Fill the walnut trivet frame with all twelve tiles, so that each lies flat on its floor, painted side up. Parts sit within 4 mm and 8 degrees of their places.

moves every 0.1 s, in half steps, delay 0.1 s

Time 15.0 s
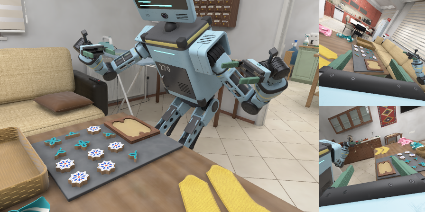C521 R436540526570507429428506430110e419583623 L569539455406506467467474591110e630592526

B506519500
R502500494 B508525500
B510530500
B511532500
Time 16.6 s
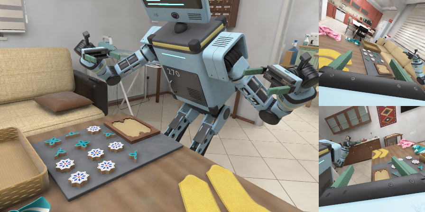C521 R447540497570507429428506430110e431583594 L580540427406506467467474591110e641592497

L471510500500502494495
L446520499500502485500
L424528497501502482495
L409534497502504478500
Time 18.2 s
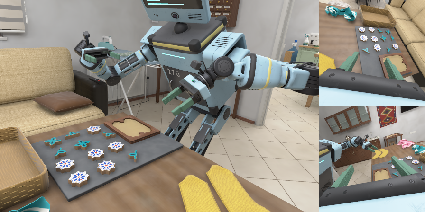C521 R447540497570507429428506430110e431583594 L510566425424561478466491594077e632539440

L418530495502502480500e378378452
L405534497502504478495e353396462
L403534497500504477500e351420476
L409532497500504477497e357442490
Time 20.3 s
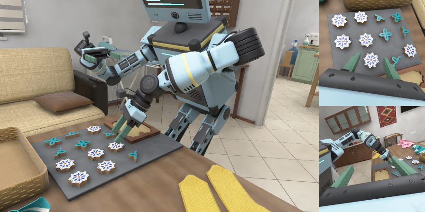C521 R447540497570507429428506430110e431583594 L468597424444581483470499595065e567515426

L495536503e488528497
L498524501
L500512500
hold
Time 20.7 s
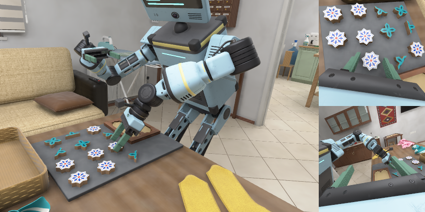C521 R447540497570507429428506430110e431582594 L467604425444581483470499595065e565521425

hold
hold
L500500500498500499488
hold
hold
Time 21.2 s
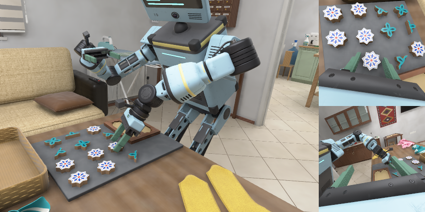C521 R447540497570507429428506430110e431582594 L467604425444581482470500595056e565522425

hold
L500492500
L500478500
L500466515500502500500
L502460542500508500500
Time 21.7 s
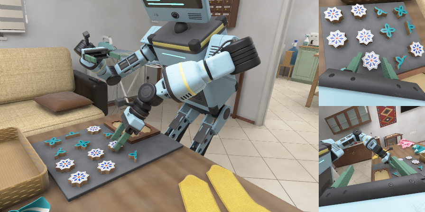C521 R447540497570507429428506430110e431582594 L467601425444581482470500595055e565519426

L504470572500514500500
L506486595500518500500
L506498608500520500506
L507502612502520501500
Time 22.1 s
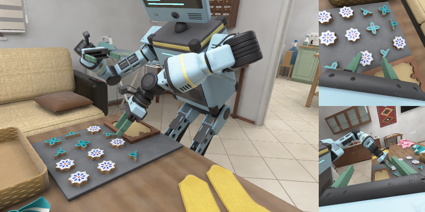C521 R447540497570507429428506430110e431582594 L468596442442581488481500598053e565516426

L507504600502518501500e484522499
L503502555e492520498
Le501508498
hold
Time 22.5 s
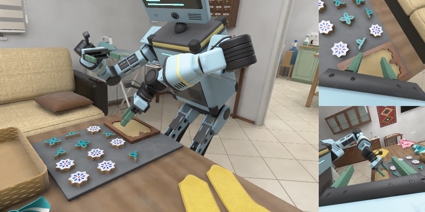C521 R447540497570507429428506430110e431583594 L470597458441581494490500600052e562519426

hold
L500500485500496500503
L499502466500492500509
L495504438500488500500
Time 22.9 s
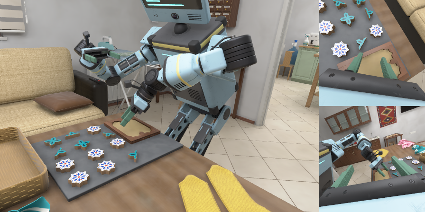C521 R447540497570507429428506430110e431583594 L470596456441581493488500599061e563519426

L495506417500482500503
L496508413500482500500
L495510424500488500500
L496510443500492500500
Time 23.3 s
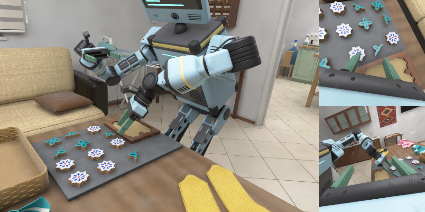C521 R447540497570507429428506430110e431583594 L468598441442581487478500598064e566520425

L498510462
L499506481498500499500
hold
hold
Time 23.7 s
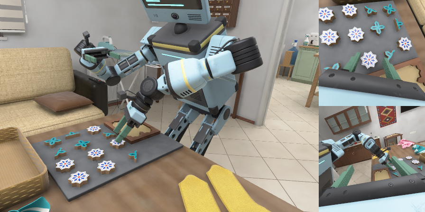C521 R447540497570507429428506430110e431583594 L468600432443581485475500597064e566521425

L500500500
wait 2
L499508496
L500516492500498500500
L500522494
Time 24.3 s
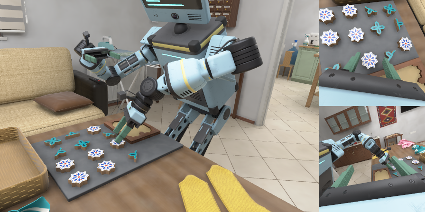C521 R447540497570507429428506430110e431583594 L468600432443581485475500597064e566521425

L501520498
L500512500
hold
hold
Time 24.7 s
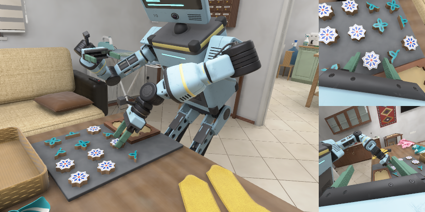C521 R447540497570507429428506430110e431583594 L468604431443581485474500597064e565523425

hold
L500500500500500500488
hold
hold
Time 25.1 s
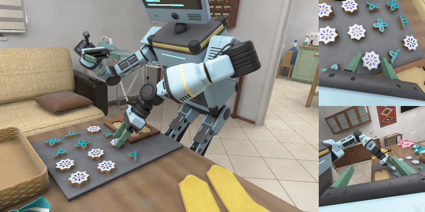C521 R447540497570507429428506430110e431583594 L468604431443581485474500597055e565523425

hold
L500492500
L500480500
L503468511500502500500
L511460534500508500500
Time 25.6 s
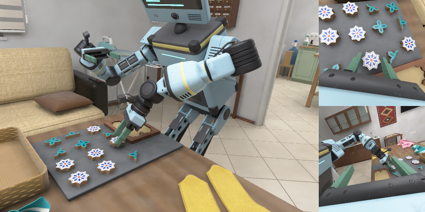C521 R447540497570507429428506430110e431583594 L468600432443581485475500597055e566521425

L520466562500514500500
L527484585500520500500
L532500599500522500500
L535502604502522501500
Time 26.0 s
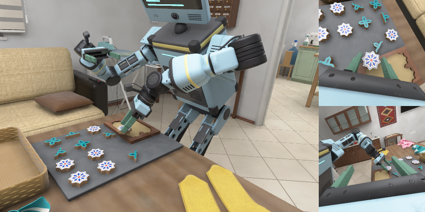C521 R447540497570507429428506430110e431583594 L473596446442581491486501599055e569518425

L534502597502522501500
L531502588500522500500
L522506569501516498500
L512514543501508498500
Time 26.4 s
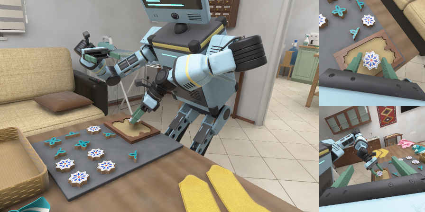C521 R447540497570507429428506430110e431583594 L480596467441581501502500600055e570519425

L505516520
L503510505
L502504501
hold
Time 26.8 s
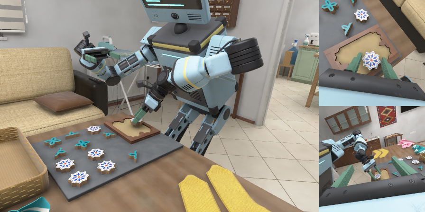C521 R447540497570507429428506430110e431583594 L481599470441581502504500600055e567521425

L500502500
hold
hold
hold
L501504498500502500500
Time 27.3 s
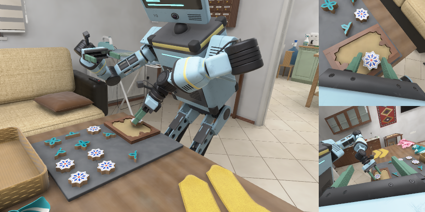C521 R447540497570507429428506430110e431583594 L481599470441581502504500600055e567521425

L502506494
hold
L501502498
L500506500
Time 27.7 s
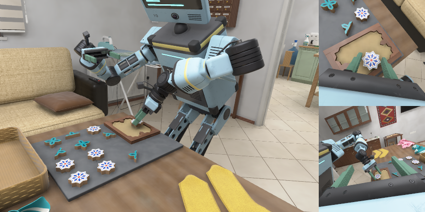C521 R447540497570507429428506430110e431583594 L482600470441581503505500600055e568522425

L500508500
L500510500
L500510500
hold
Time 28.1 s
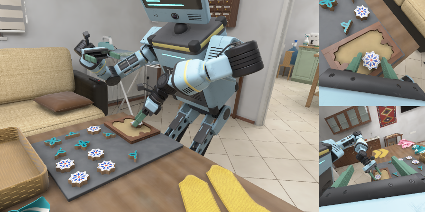C521 R447540497570507429428506430110e431583594 L482602470441581503505500600055e568523425

hold
L500502500500500500509
hold
L499502502
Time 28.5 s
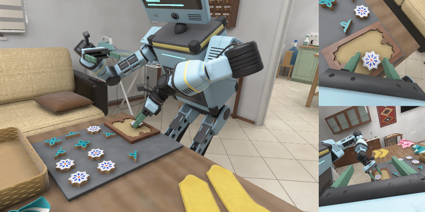C521 R447540497570507429428506430110e431583594 L482602470441581503505500600064e567524425

hold
L500494500
L500482500
L509470490
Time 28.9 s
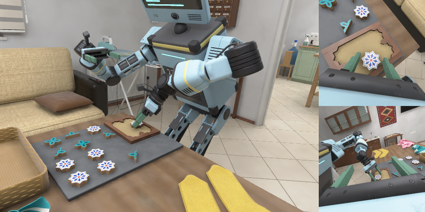C521 R447540497570507429428506430110e431583594 L481602470441581503505500600064e567523425

L527460472500502500500
L544460455
L555464441501502498500
L561466434e603486511
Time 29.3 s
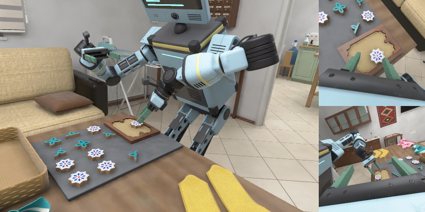C521 R447540497570507429428506430110e431583594 L490592461441581504506500600064e584516425

L563466435501502498500e610498515
L562470437e603512519
L557472439499502498500e594518521
L545478453e570524518
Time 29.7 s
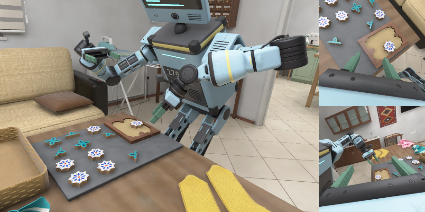C521 R447540497570507429428506430110e431583594 L503585447442581504508500600064e607518429

L528486468
L516492482501500498500
hold
hold
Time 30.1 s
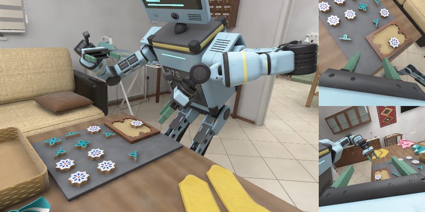C521 R447540497570507429428506430110e431583594 L507583442443582505508500600064e613521431

hold
hold
L501498496
L505498489498496499500
L510496480496494499500
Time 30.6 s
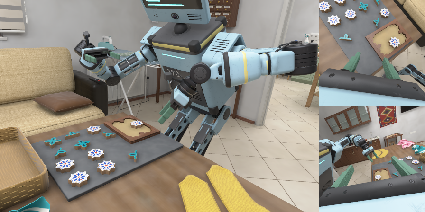C521 R447540497570507429428506430110e431583594 L507583442443582504508500600064e613521431

L515496475496492499500e517506507
L519496470496490499500e524504509
L523496465496490499500e524508511
L526494460496488499500e530514513
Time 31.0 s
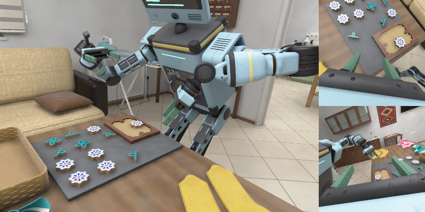C521 R447540497570507429428506430110e431583594 L512582435443582497500503600064e619523433

L527494458496486499500e530518513
L529496458496484499500e532522513
L530498461498484499500e529526515
L528500462498486501500e527530516
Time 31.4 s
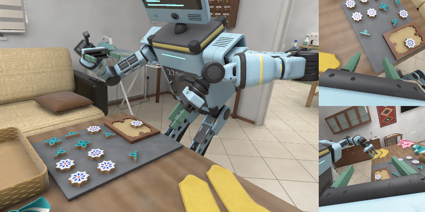C521 R447540497570507429428506430110e431583594 L518581426444582489489505599064e625528436

L526504466500486500500e523538513
L523504469502486501500
L518506474502488501500e513544512
Re500502500 L512508481502490501500e507546506
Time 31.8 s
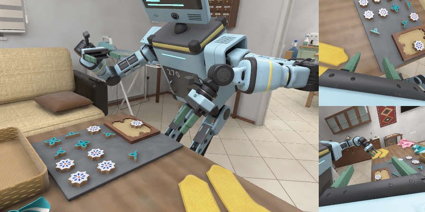C521 R447540497570507429428506430110e430583594 L523582419445582484479505598064e629537438

L504510487502492501500e499552504
L495510490503494503500e493554502
L491512495504496501500e488550499
L485510500504498501500e480548496
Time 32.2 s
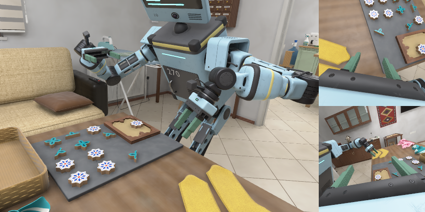C521 R447540497570507429428506430110e431583594 L522584417445582484475502597064e628549439

L477508506504500501500e475544493
L473506509
L470504510502502501500
L470500510502504501500
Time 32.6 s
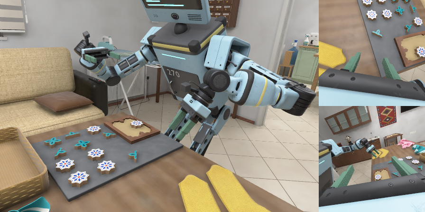C521 R447540497570507429428506430110e431583594 L517585418444582485475500597064e624556438

L469500512502506501500e465524490
L469498512500506500500e470516489
L471498513500504500500e472512490
L476496512500504500500
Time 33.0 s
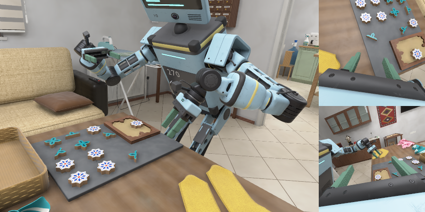C521 R447540497570507429428506430110e431583594 L511585421444582488479499598064e616562435

L481496509500504500500
L486496506498504499500
L490498505
hold
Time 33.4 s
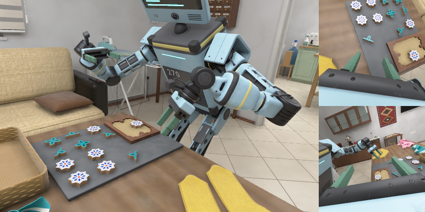C521 R447540497570507429428506430110e431583594 L507584422444582489482500598064e611565434

L498500501
hold
hold
L490502493500498500500
L476506483501494498500
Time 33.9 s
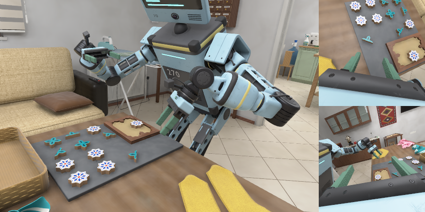C521 R447540497570507429428506430110e431583594 L506584423444582489482500598064e609566434

L456510471501488498500
L438514457501484498500
L425516449501482496500
L420518446501480496500
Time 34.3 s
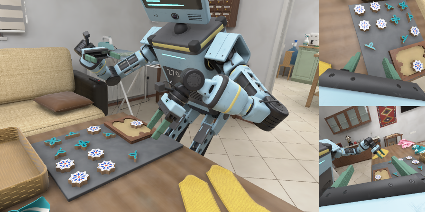C521 R447540497570507429428506430110e431583594 L497586416446583485474500597064e598570432

L418518445501478498500
L420518446501478498500
L429518450501478498500
L439522457499480498500
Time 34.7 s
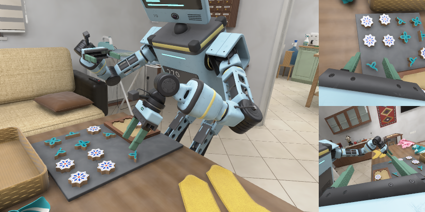C521 R447540497570507429428506430110e431583594 L478591403451584478458499591064e572573432

L450530465
L458534471500496500500
L471532479
L481526486
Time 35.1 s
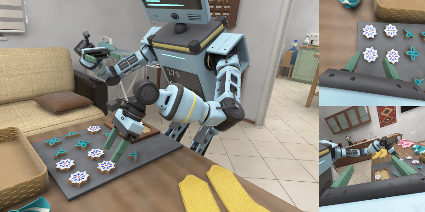C521 R447540497570507429428506430110e431583594 L467597396454585475451499587064e562573434

L492514493
hold
hold
hold
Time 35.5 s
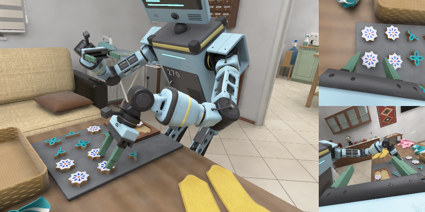C521 R447540497570507429428506430110e431583594 L465600395454585475451499587064e561573434

hold
L499508496500502500500
L500516494
L499520498
L500518500
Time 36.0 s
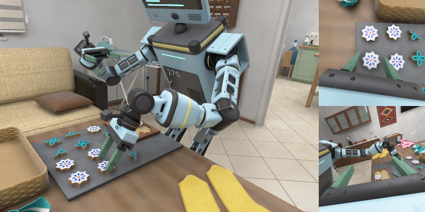C521 R447540497570507429428506430110e431583594 L465602394454585475452499588064e561574435

L500510500
hold
hold
L500500500500500500488
hold
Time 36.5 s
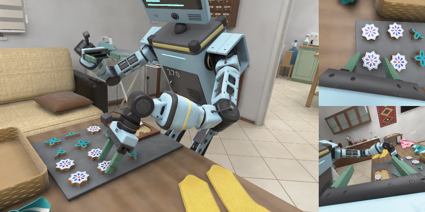C521 R447540497570507429428506430110e431583594 L465604394453585475452499588064e561575435

hold
hold
L500498500
L500486500
L501472504500502500500
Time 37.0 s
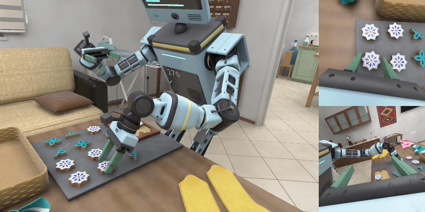C521 R447540497570507429428506430110e431583594 L465604394453585475452499588055e561574435

L509464526500508500500
L520466552500512500500
L532478578500518500500
L539492597500524500500
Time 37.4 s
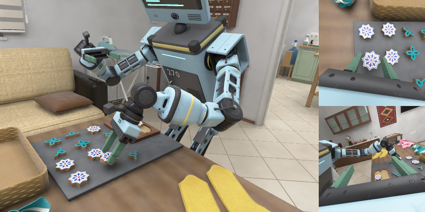C521 R447540497570507429428506430110e431583594 L468596402452585478458500591055e567574434

L541500603502526501500
L540500605502526499500
L540500605501526498500
L540500605500528500500
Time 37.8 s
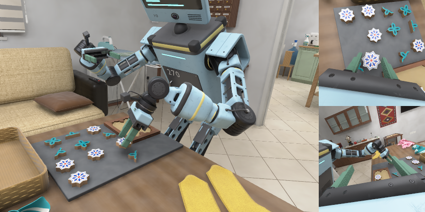C521 R447540497570507429428506430110e431583594 L476596422449585486473500596055e576577434

L540500605502528501500
L541500603502526499500
L538500598502524499500
L535502589502522501500
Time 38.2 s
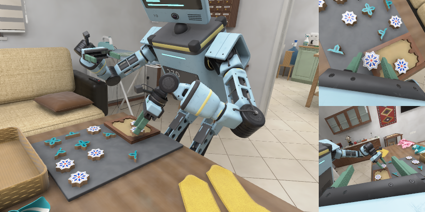C521 R447540497570507429428506430110e431583594 L486595447447585497495500600055e586579435

L525506564500516500500
L514508537500508500500
L506508516
L501506504
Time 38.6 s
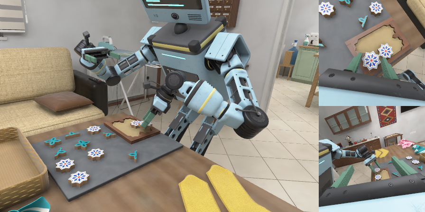C521 R447540497570507429428506430110e431583594 L491597459447585502505500600055e588581436

hold
hold
L500500500
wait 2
L498502499500502500500
L498504499
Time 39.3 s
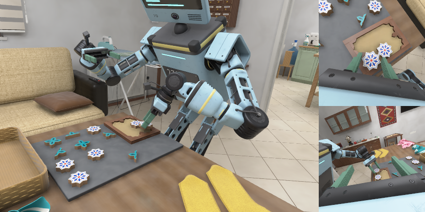C521 R447540497570507429428506430110e431583594 L491597459447585503505500600055e588581436

L498508499
L500512500
L500514500
L500514500
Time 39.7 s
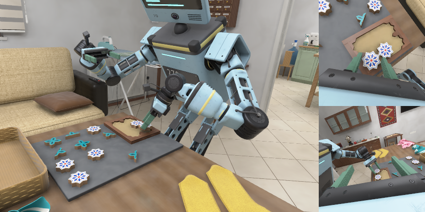C521 R447540497570507429428506430110e431583594 L491599459447585503506500600055e589582437

L500512500
L500510500
L500506500
hold
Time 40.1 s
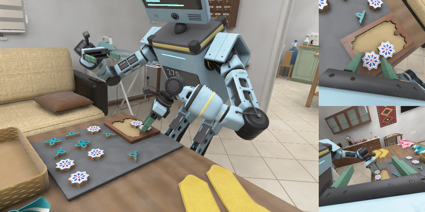C521 R447540497570507429428506430110e431583594 L491602459447585503505500600055e590582437

hold
L500502500500500500510
L500502500500500500509
L500500500
